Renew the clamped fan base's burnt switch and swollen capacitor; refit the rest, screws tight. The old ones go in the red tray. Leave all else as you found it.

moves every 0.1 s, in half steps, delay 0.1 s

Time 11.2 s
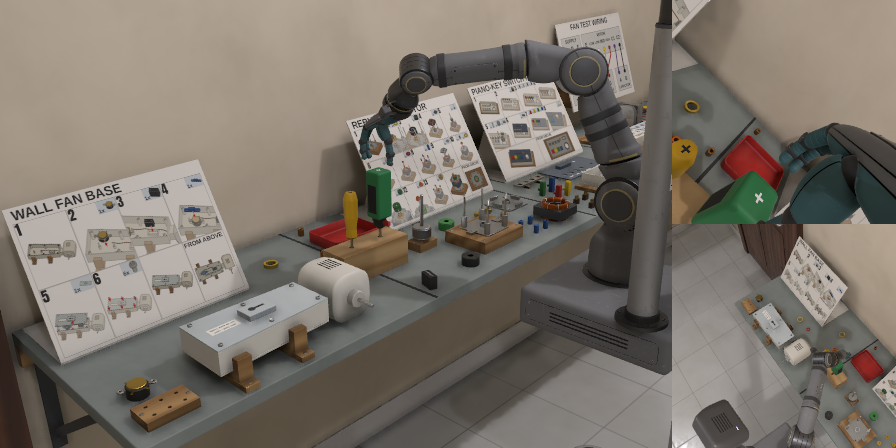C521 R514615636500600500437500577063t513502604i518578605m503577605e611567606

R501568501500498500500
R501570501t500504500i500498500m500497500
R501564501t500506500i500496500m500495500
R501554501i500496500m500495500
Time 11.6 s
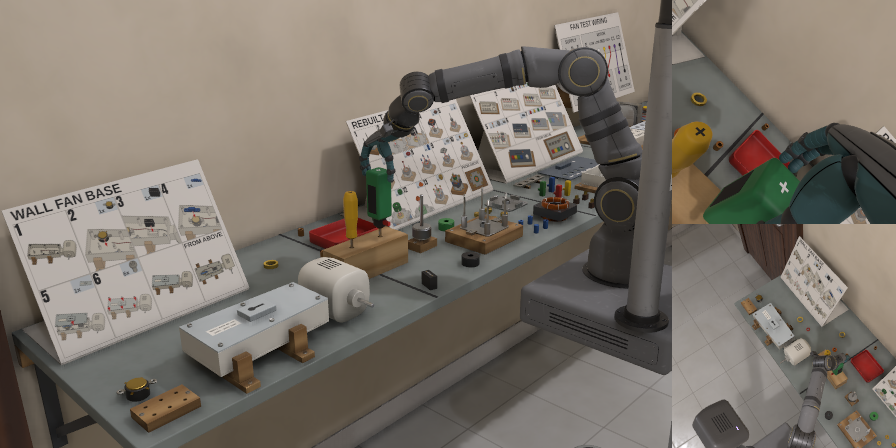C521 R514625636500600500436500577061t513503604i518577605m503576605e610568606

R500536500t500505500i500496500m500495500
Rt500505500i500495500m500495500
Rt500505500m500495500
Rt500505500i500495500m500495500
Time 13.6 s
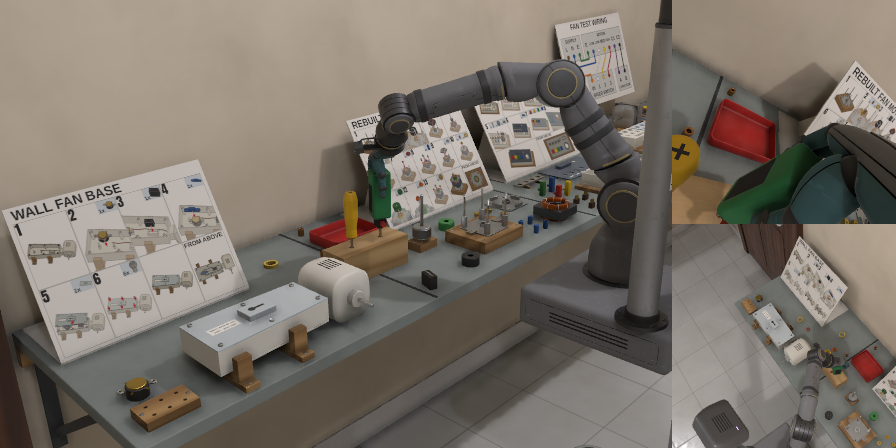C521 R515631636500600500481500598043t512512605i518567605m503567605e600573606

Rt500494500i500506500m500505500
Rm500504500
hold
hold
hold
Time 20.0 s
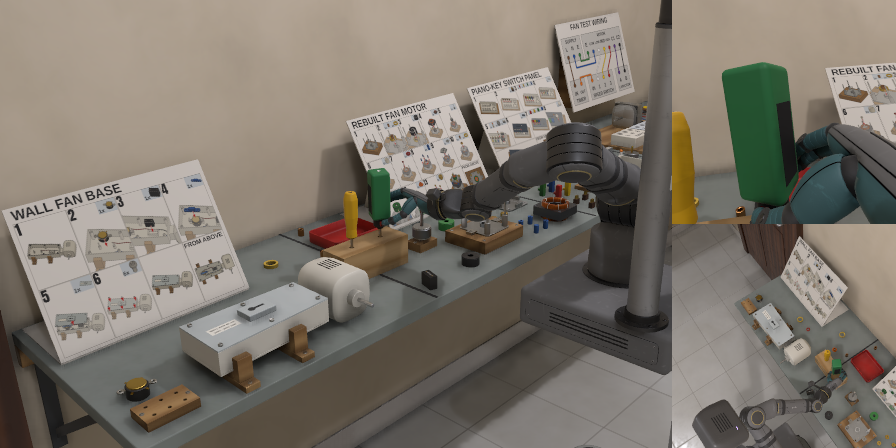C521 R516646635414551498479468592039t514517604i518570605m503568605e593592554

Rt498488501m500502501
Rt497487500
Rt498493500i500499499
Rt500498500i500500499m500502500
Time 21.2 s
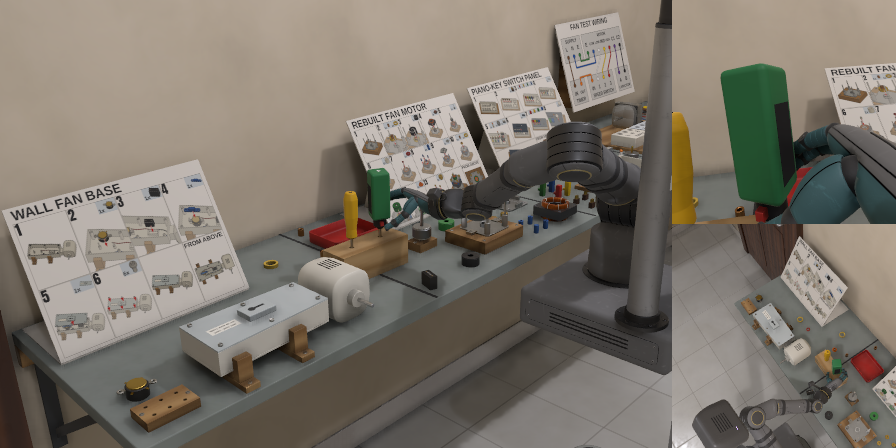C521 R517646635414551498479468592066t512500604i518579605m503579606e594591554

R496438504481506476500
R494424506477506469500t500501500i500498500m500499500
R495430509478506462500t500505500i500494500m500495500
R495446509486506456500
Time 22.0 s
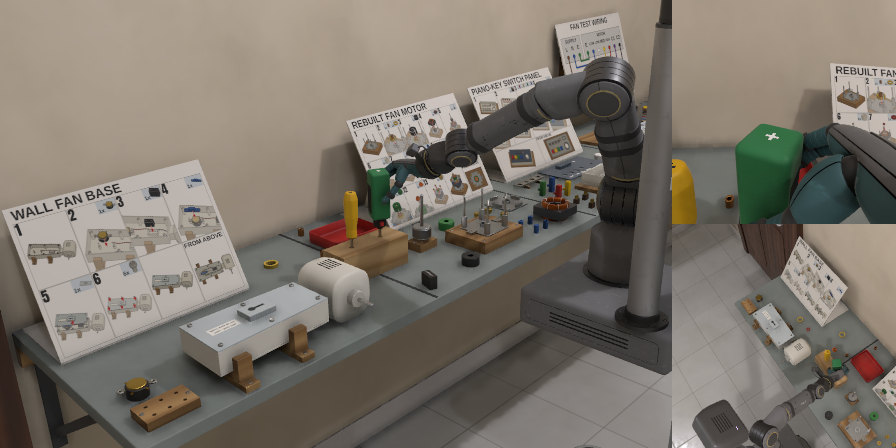C521 R516633635437578495478488597053t513507604i518572605m503573605e612567574

R493490502502504452500t500499500i500501500
R493490502502504452500
R493492502502502452500
R492494500502502452500
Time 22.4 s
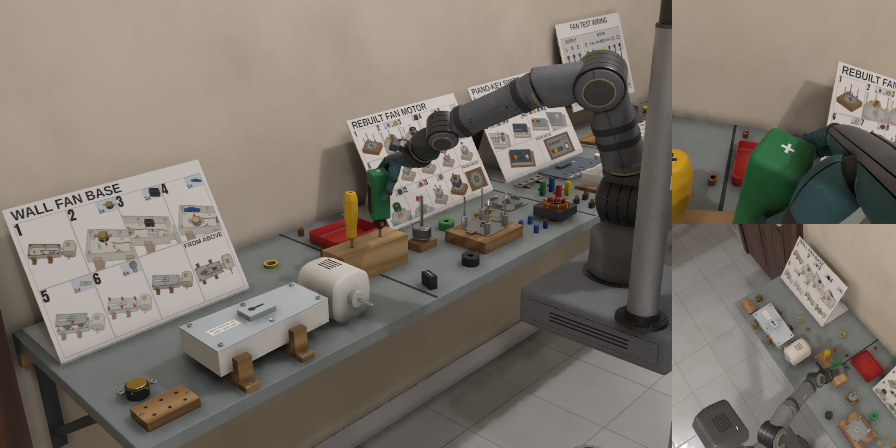C521 R515632636459591498478493597053t513506604i518572605m503573605e609567580

R493494499502502452500
R493496499502504452500t500501500i500498500m500499500
R493498499502502455500t500505500i500494500m500495500
R493498499500502459500
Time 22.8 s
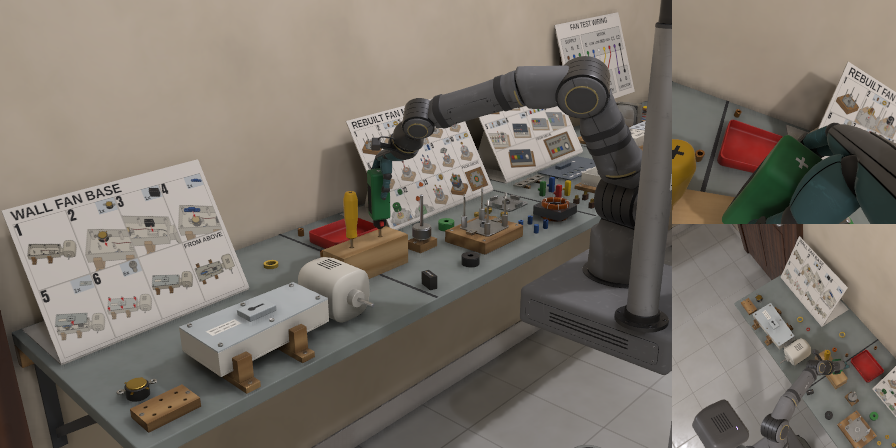C521 R515631635484599499478497597053t513507604i518571605m503572605e600572580

R494500500501502470500t500505500i500495500m500495500
Rt500505500i500495500m500495500
Rt500504500i500495500m500495500
R501498501t500504500i500495500m500495500
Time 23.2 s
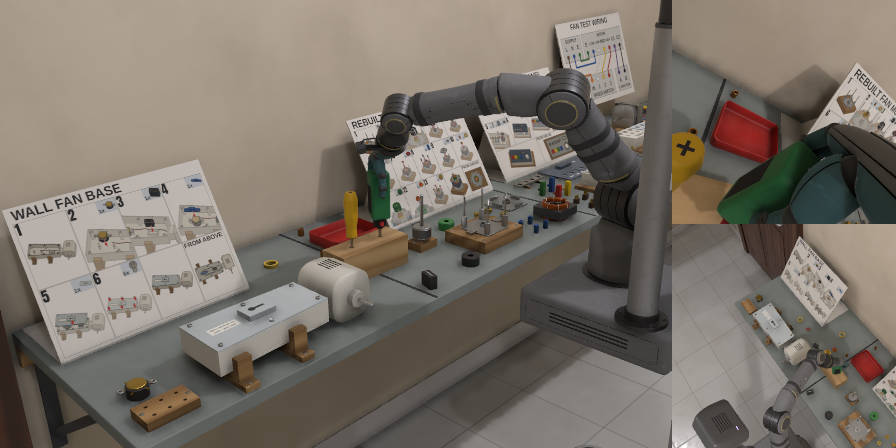C521 R514631635500600500479500598041t513512605i518565605m504566605e595575581

Rt500501500i500499500m500499500
Rt501514498i499492499m500496499
Rt502526493i499484496m500492497
Rt503532490i499479494m500489496
hold
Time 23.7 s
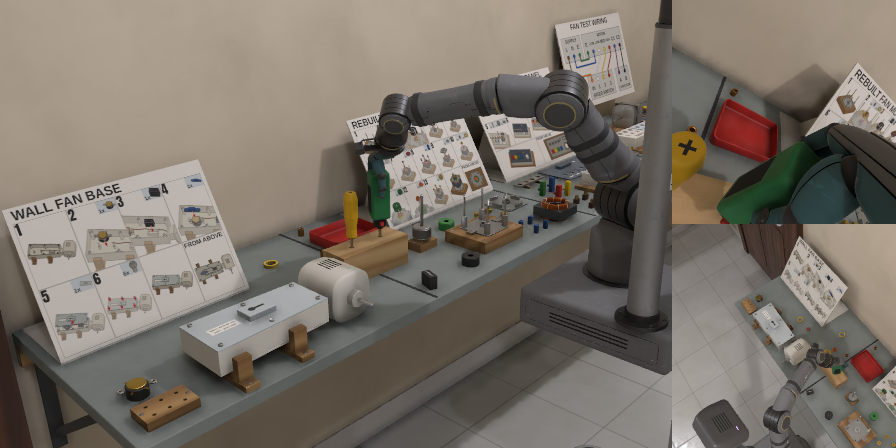C521 R514631635500600500479500598036t513515604i517564605m503564605e595575580

Rt502532490i500477494m500487497
hold
hold
hold
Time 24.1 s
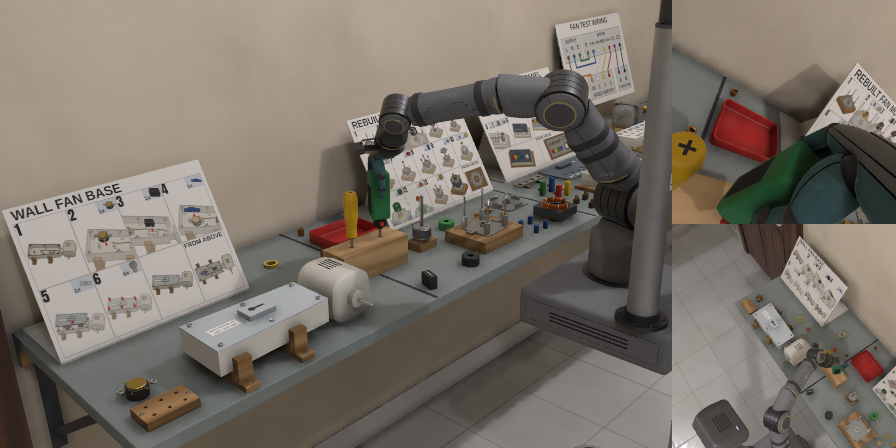C521 R514631635500600500479500598036t513515605i518563605m503564605e595575580

hold
R503498503
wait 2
R503474503
R501450501
R501426501
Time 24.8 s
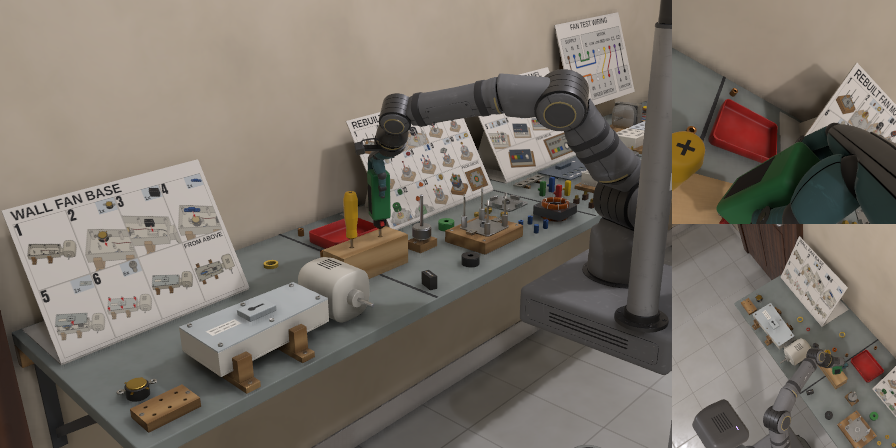C521 R515630635500600500479500598036t513515605i519563605m503564606e596575581

R501418501
R501416501
R501418501
R503432503
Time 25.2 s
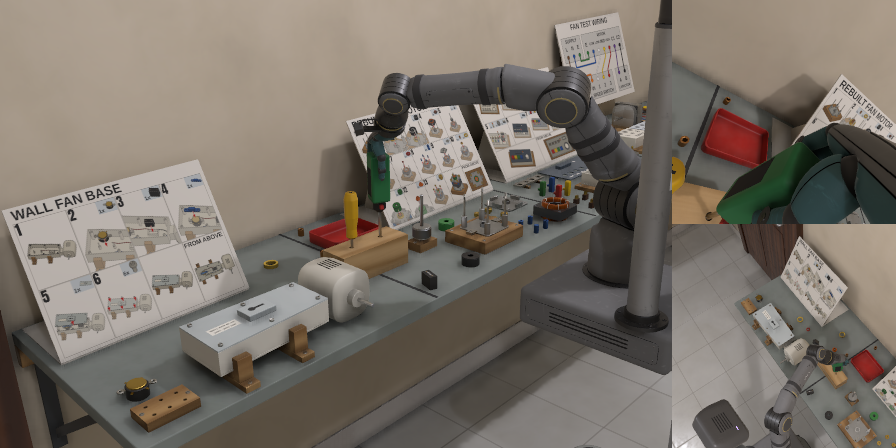C521 R514618635500600500479500598036t512515605i519563605m503564606e597574583

R504448501
R515460495
R532462489
R556452479
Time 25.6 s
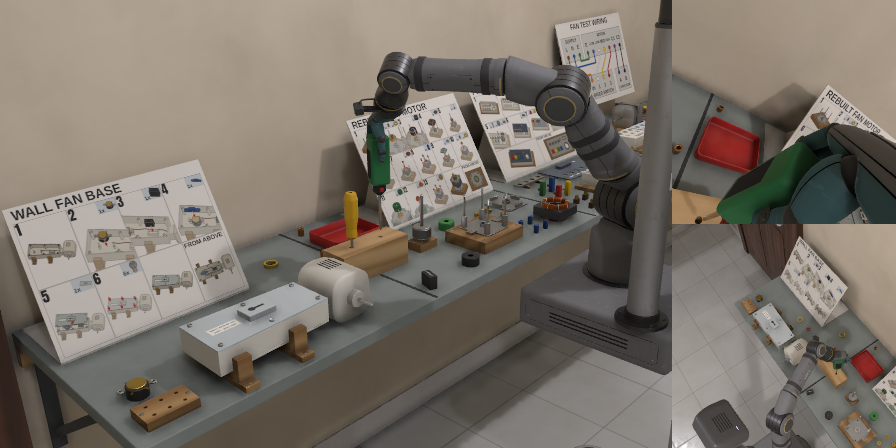C521 R515610635500600500479500598036t512515605i519563605m503564606e598573583

R574444471
R585436465t504533489
R585438465
R574446471
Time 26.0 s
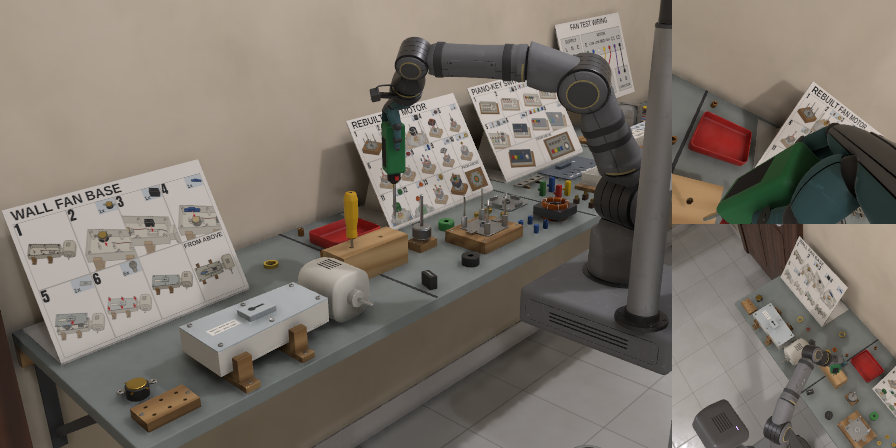C521 R526602630499600500479500598036t512515605i519563605m503564606e611566584

R559458479
R536474488
hold
hold
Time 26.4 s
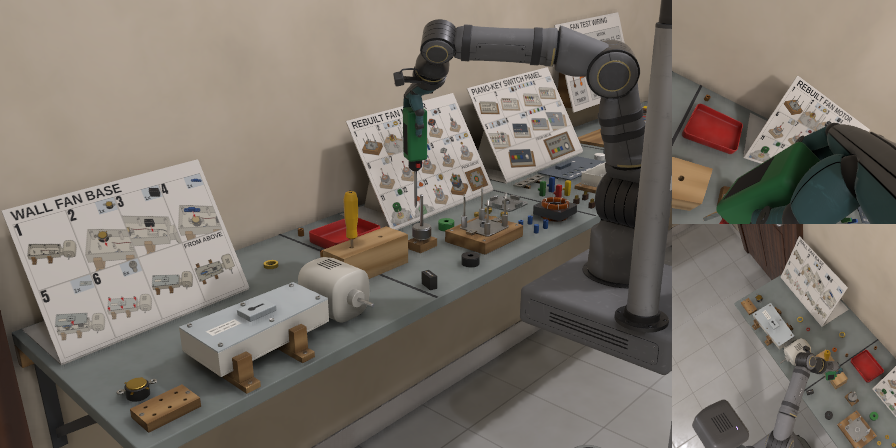C521 R535596627499600500479500598036t513515605i519563605m503563606e620563588

hold
hold
B500502500
B499507500
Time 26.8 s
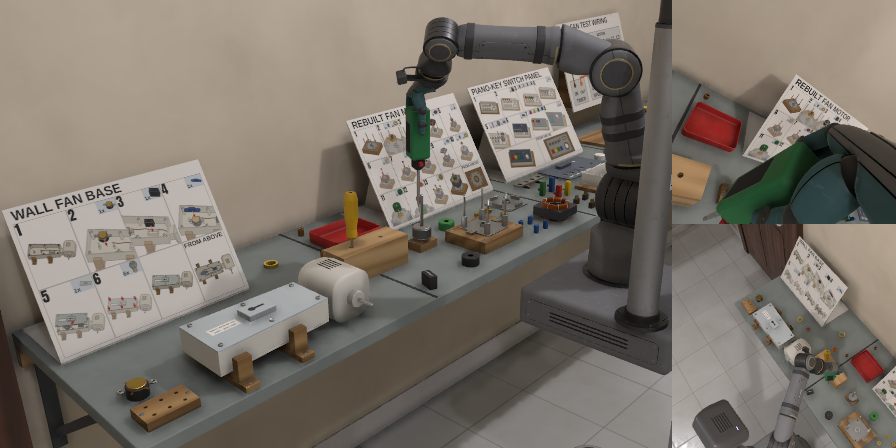C521 R535596626500600500479500598036t513515605i519563605m503563606e620563588

B497514500
B495522500
B493530500
B492538500
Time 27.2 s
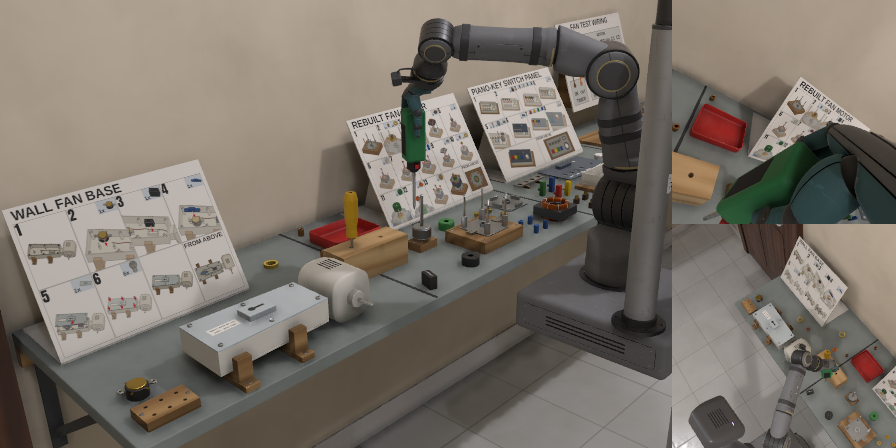C521 R531596620500600500479500598036t513515605i519563605m503563606e615563581

B490546500
B489552500
B488558500
B487562500
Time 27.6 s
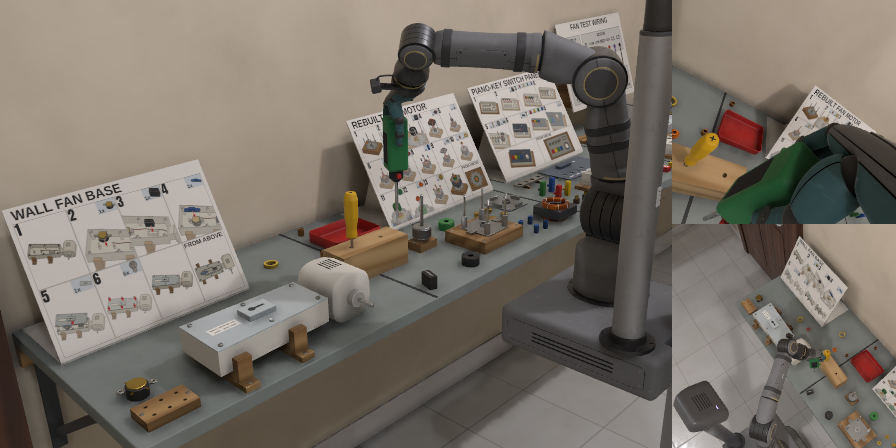C521 R519596603500600500479500598036t513515605i519563605m503563606e603563565

B486567500
B485570500
B484574499
B484576499
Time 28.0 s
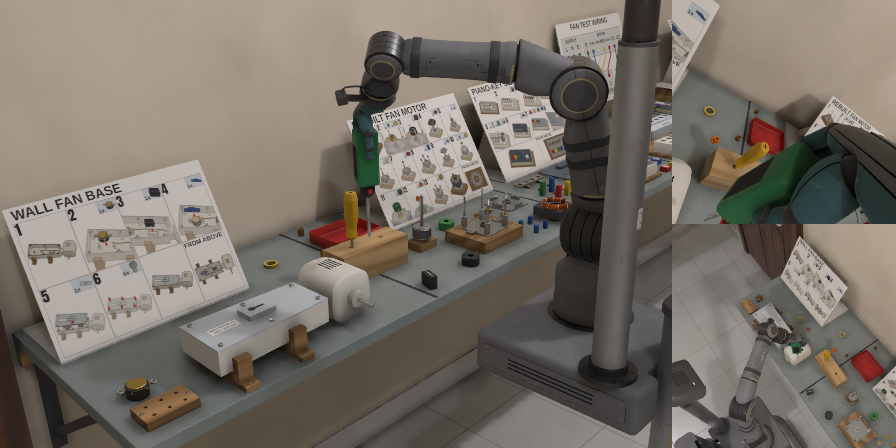C521 R502596580500600500479500598036t513515605i519563605m503563606e587563542

B484577500
B484576500
B484576500
B484575500
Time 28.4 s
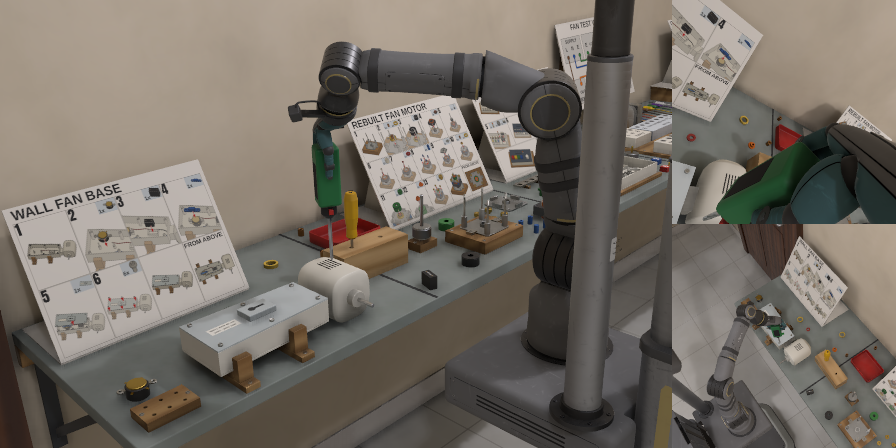C521 R484596555500600500479500598036t513515605i519563605m503563606e569563516

B485572500
B485568500
B486564500
B487560500
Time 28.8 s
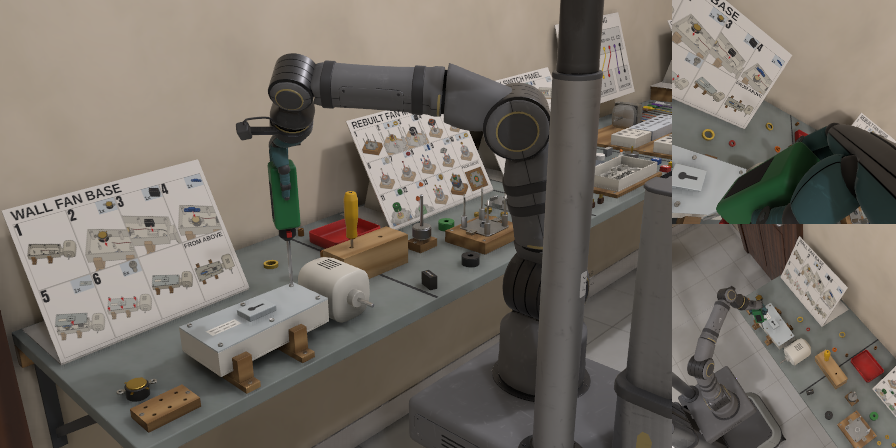C521 R468596532500600500479500598036t513515605i519563605m503563606e552563493

B489555500
B490548500
B491541500
B493534500
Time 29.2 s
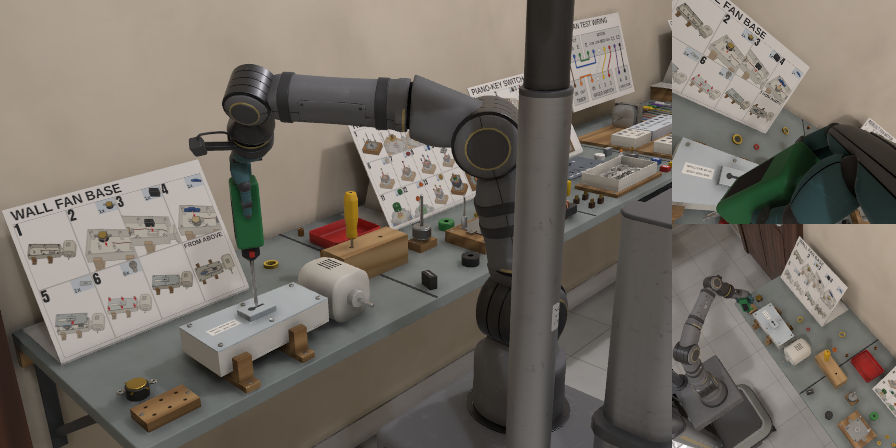C521 R456596515500600500479500598036t513515605i519563605m503563606e540563477

B495526500
B496518500
B498510500
hold
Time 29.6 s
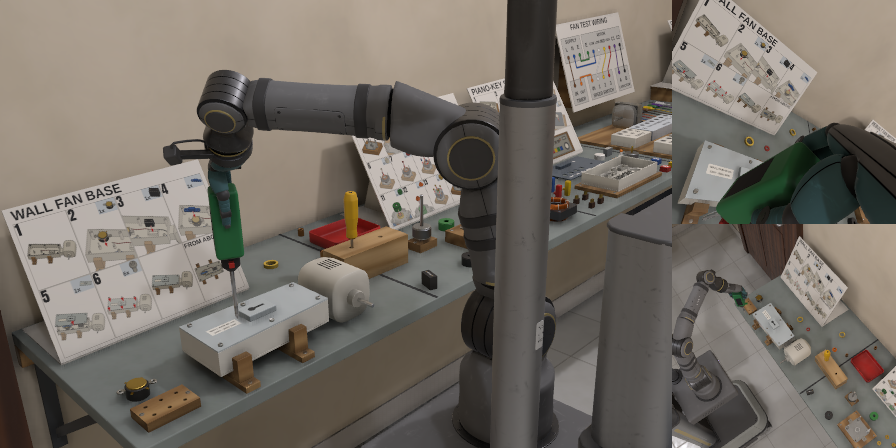C521 R451596509500600500479500598036t513515605i519563605m503563606e536563470

hold
hold
hold
hold
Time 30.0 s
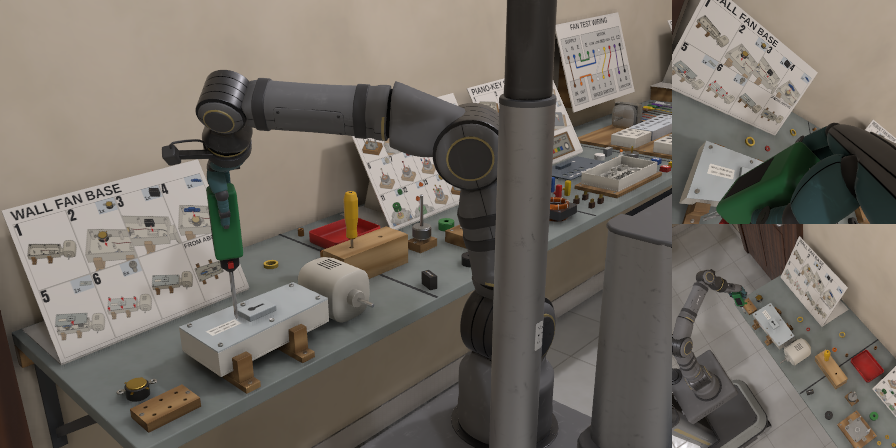C521 R451596509500600500479500598036t513515605i519563605m503563606e535563470

hold
R499502524500492500500
R497506552500484500500
R492514589500472500500
R490518618500462500500
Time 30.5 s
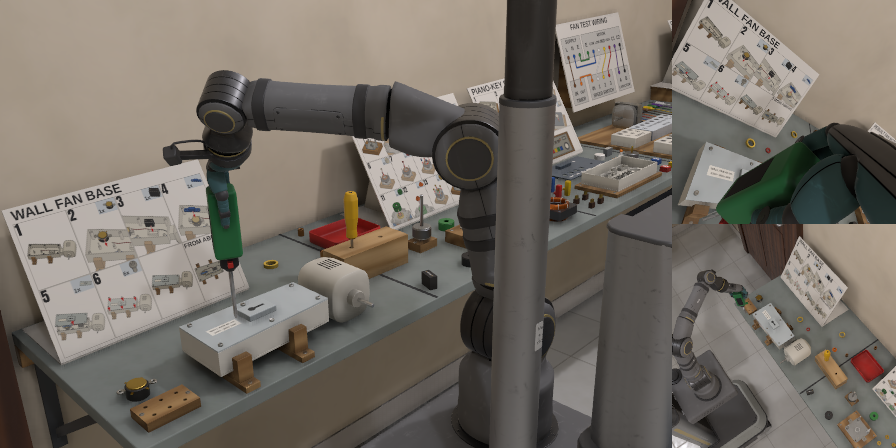C521 R450596512500600500474500597036t513515605i519563605m503563606e535563471

R489522636499456501500
R488522646500454503500
R489522647500454503500
R489522645503454503500
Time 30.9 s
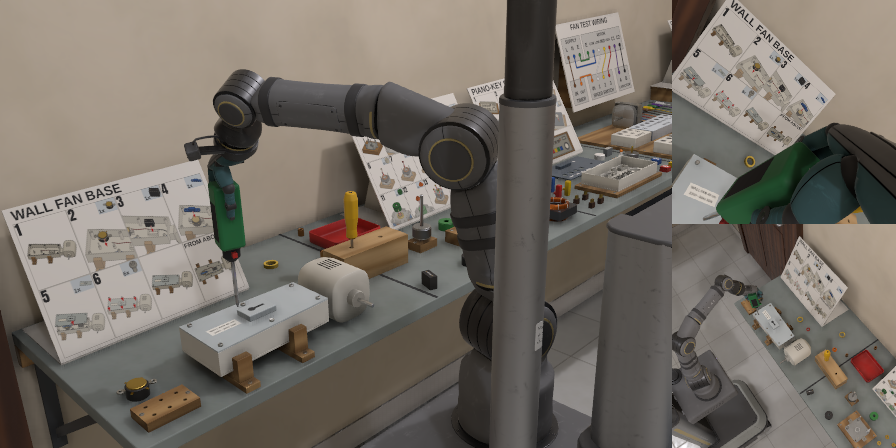C521 R448600532501600499453501588036t513515605i519563605m503563606e529565474

R489528633503458503500
R491534616503464503500
R493544582500476503500
R498550548
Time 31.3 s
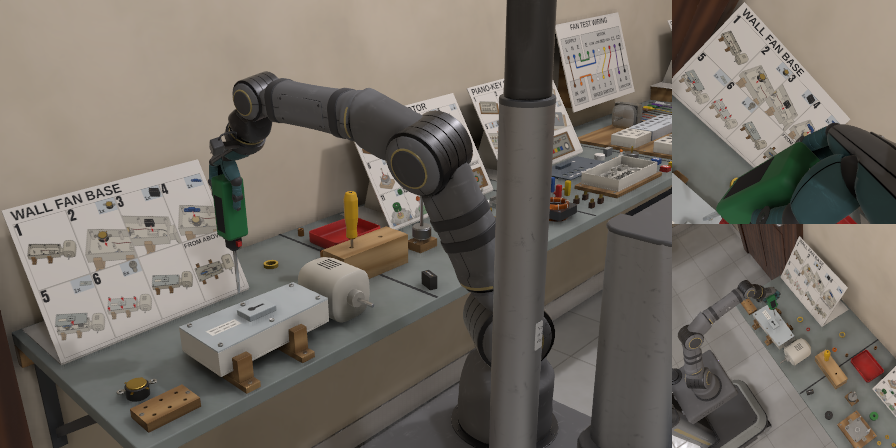C521 R446605552500600500435501576036t513515605i519563605m503563606e521568481

R499540521
hold
hold
hold
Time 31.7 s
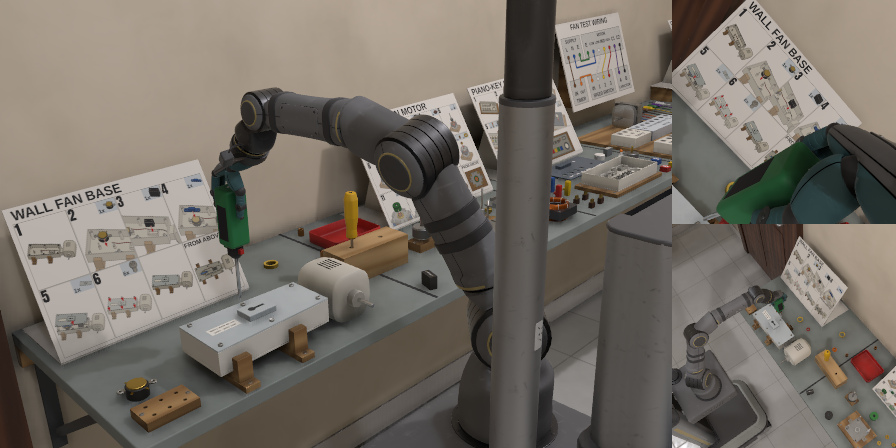C521 R446611556500600499433500574036t513515605i519563605m503563606e520569482

hold
Ri498478493m501488496
hold
hold
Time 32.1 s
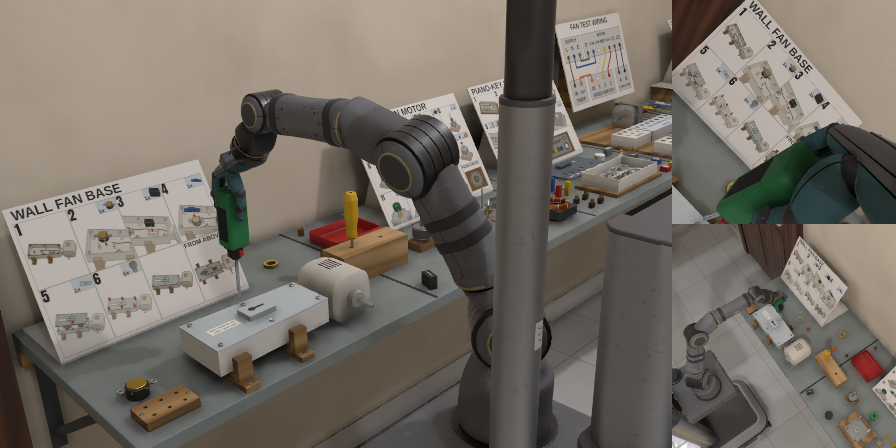C521 R446611556500600499433500574036t513515605i517563605m504563605e520569482

R501498499
hold
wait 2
R506496494
R511498488
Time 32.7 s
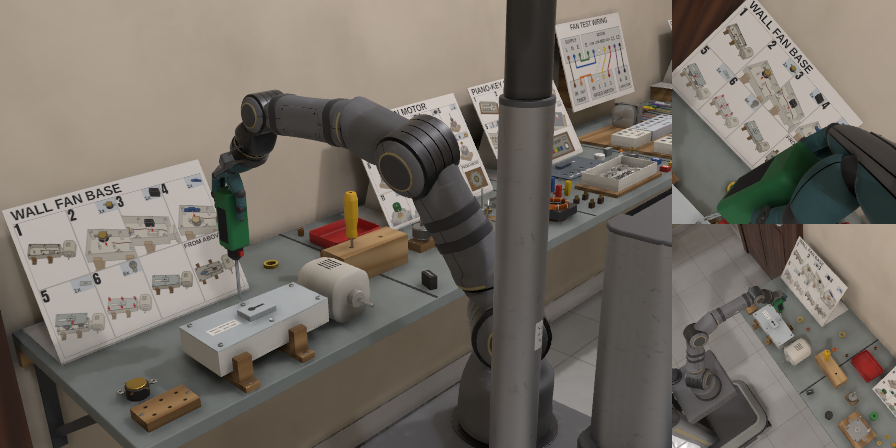C521 R446612556500600499433500574036t513514605i517563605m504563605e520569482

R511498488
hold
hold
Rt502533489
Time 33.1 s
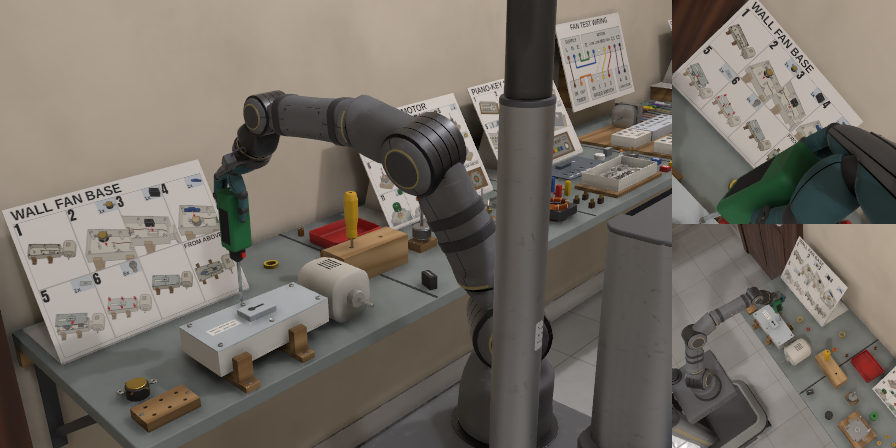C521 R447612554500600499433500574036t513514605i517563605m504563605e522568481

hold
hold
R501500501
R501504501
R503510500
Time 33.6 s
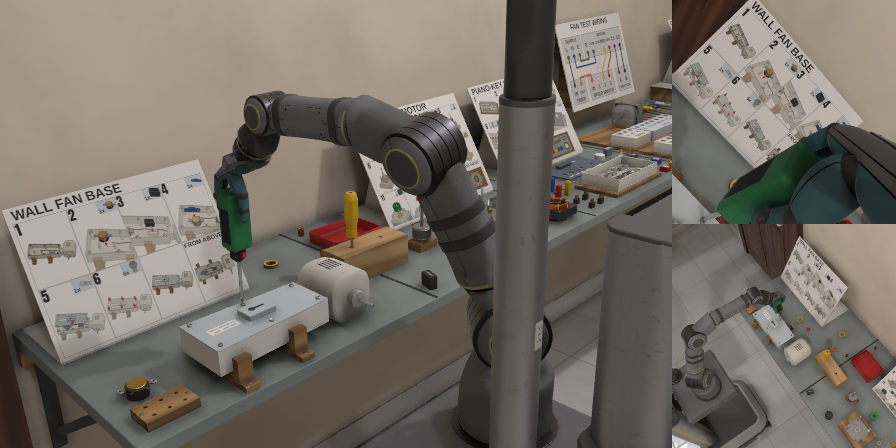C521 R447612554500600499433500574036t513514605i517563605m504563605e522568481

R503512500
R501514501
R501514501
hold
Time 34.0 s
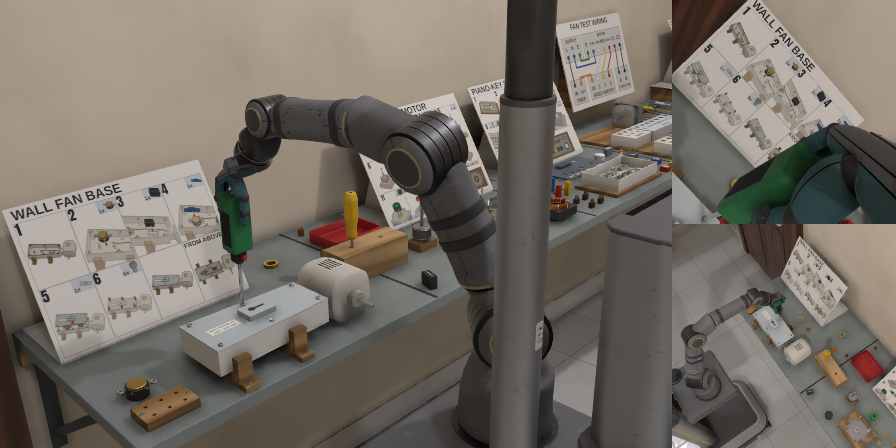C521 R448613554499600500433500574036t513514605i517563605m504563605e522568481

hold
R500510500t501533489
hold
hold
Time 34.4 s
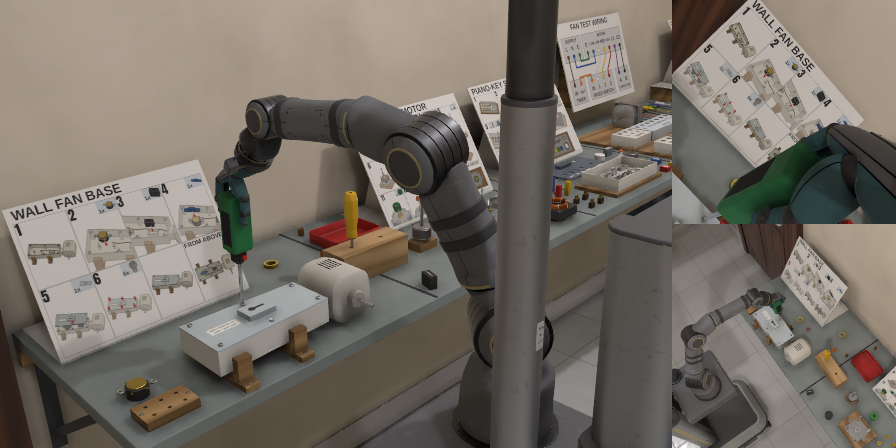C521 R448613554499600500433499574036t512514605i516562605m504563605e522568481

R500510503
hold
R500510503
hold
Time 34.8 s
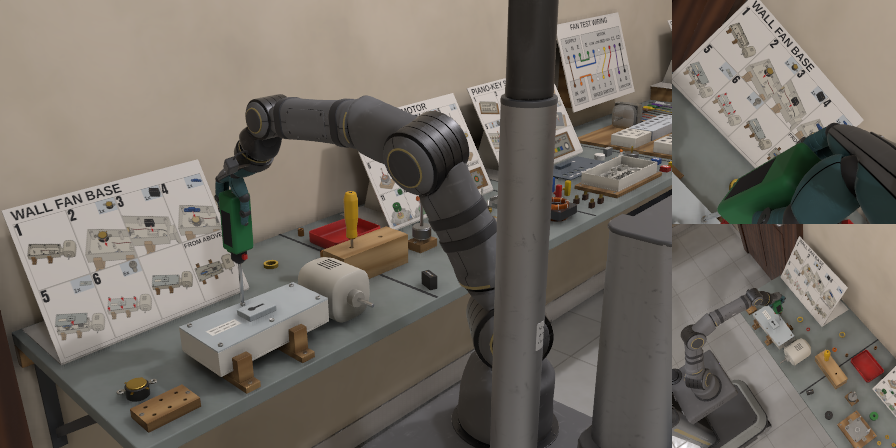C521 R448613554499600500433499574036t512514605i516562605m504563605e522568481

R499510501
R499510501
hold
R500510503
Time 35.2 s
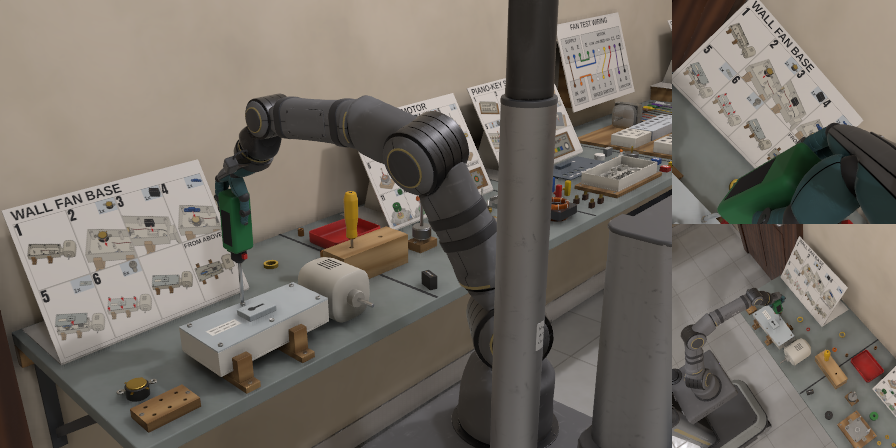C521 R448613554499600500433499574036t512514605i516562605m504563605e522568481

hold
R501510501
hold
R500510500
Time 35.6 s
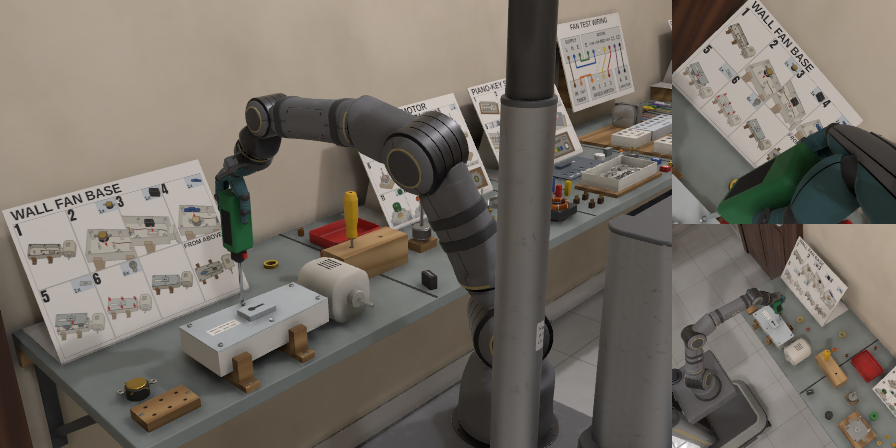C521 R448612554499600500433499574036t512514605i516562605m504563605e522568481

R499510501
hold
R500510503
hold
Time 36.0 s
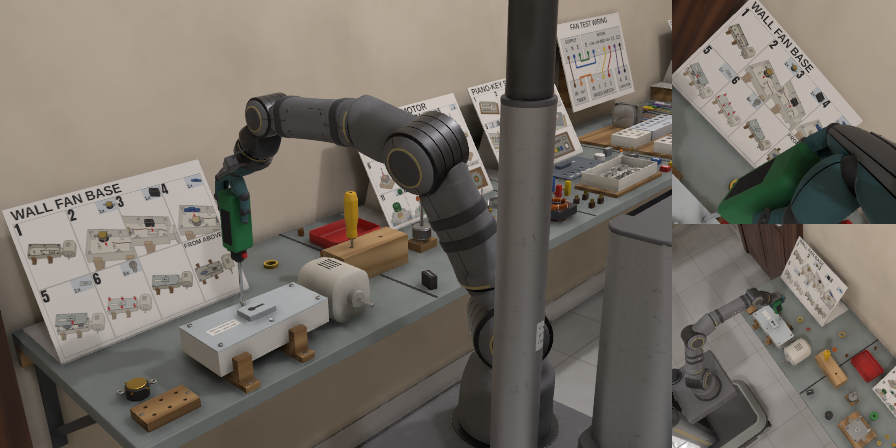C521 R448612554499600500433499574036t512514605i516562605m504563605e522568481

R500510503
hold
R499510501
hold
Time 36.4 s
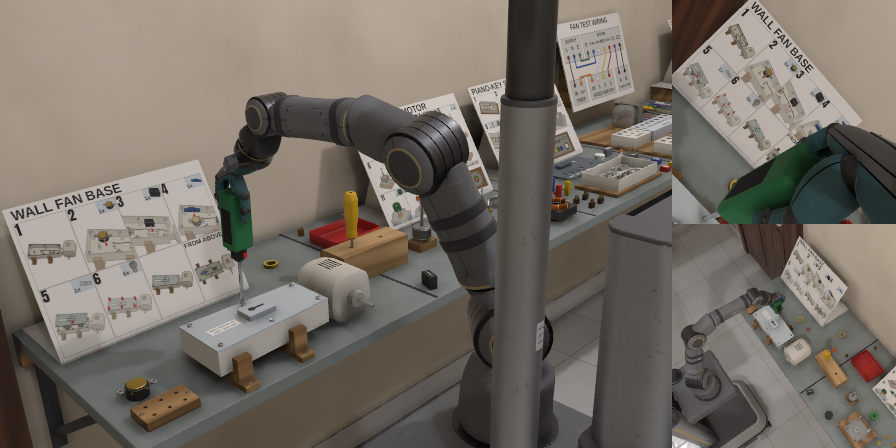C521 R448612554499600500433499574036t512514605i516562605m504563605e522568481

R500508500
hold
hold
R500510503
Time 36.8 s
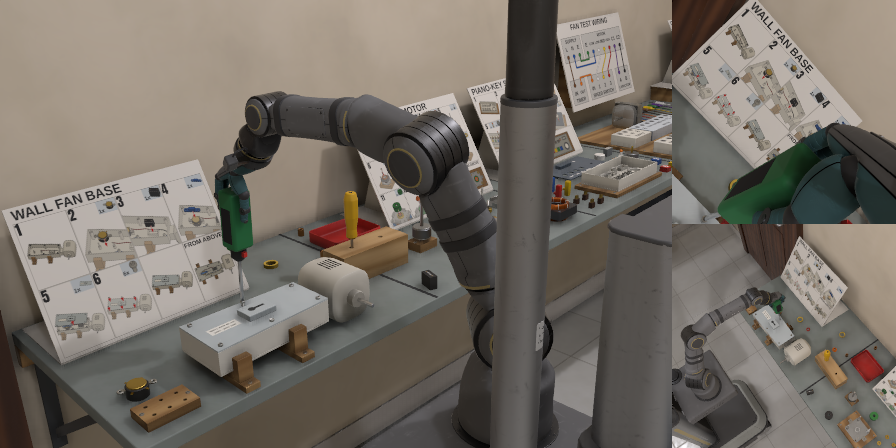C521 R448612554499600500433499574036t512514605i516562605m504563605e522568481

hold
hold
hold
hold
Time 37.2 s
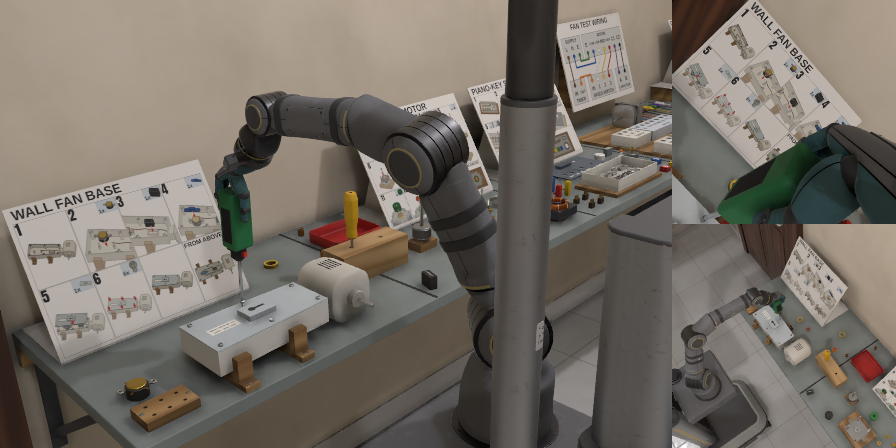C521 R448612554499600500433499574036t511514605i516562605m504563605e522568481

hold
Rt504533489i501479494m500489497
R499508501
hold
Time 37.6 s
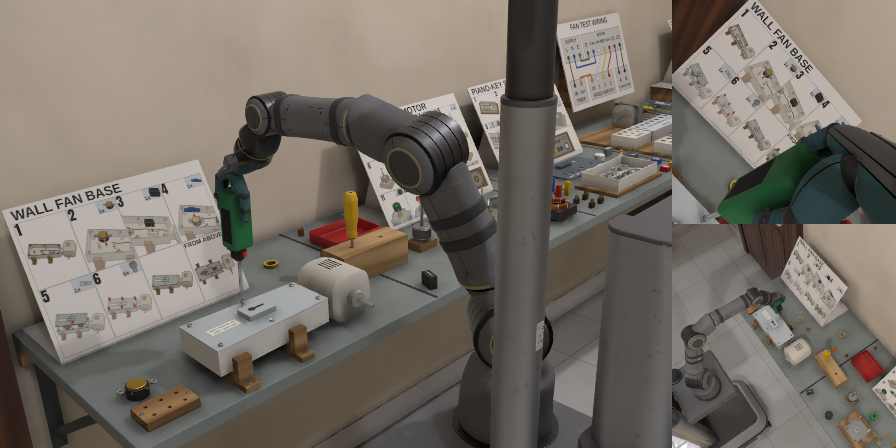C521 R448612554499600500433499574036t512514604i518562605m504563605e522568481

hold
hold
R501510501
hold
